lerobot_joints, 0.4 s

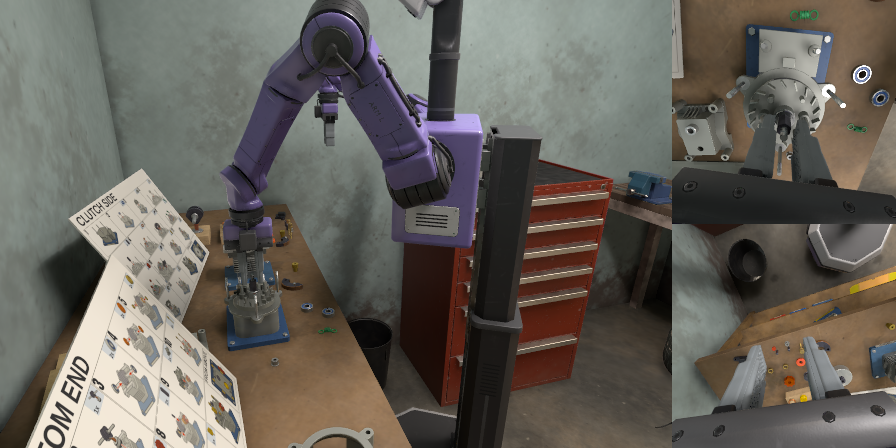R joints 123 73 84 112 -17 -141 73, 420 -330 317, 0 0 -100, -39 92 0, 42. L joints 160 27 0 127 -31 -46 154, 399 294 130, 0 0 -100, -90 -43 0, 21. Torso joints 785. Base. Camera 1 1001 534, 27 -90 -34, -96 -28 -1
{"right_j1.pos": 122.5, "right_j2.pos": 73.2, "right_j3.pos": 83.6, "right_j4.pos": 112.0, "right_j5.pos": -17.1, "right_j6.pos": -140.6, "right_j7.pos": 72.6, "right_grip.pos": 44, "left_j1.pos": 160.5, "left_j2.pos": 27.0, "left_j3.pos": 0.5, "left_j4.pos": 127.4, "left_j5.pos": -31.0, "left_j6.pos": -45.8, "left_j7.pos": 154.1, "left_grip.pos": 23, "t1.pos": 784.5, "forward.pos": 0.0, "left.pos": 0.0, "turn_left.pos": 0.0}

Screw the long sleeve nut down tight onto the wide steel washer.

{"right_j1.pos": 122.5, "right_j2.pos": 73.3, "right_j3.pos": 83.7, "right_j4.pos": 112.0, "right_j5.pos": -17.2, "right_j6.pos": -140.6, "right_j7.pos": 72.6, "right_grip.pos": 44, "left_j1.pos": 160.4, "left_j2.pos": 26.7, "left_j3.pos": 0.5, "left_j4.pos": 127.2, "left_j5.pos": -30.6, "left_j6.pos": -45.9, "left_j7.pos": 154.4, "left_grip.pos": 23, "t1.pos": 784.5, "forward.pos": 0.0, "left.pos": 0.0, "turn_left.pos": 0.0}
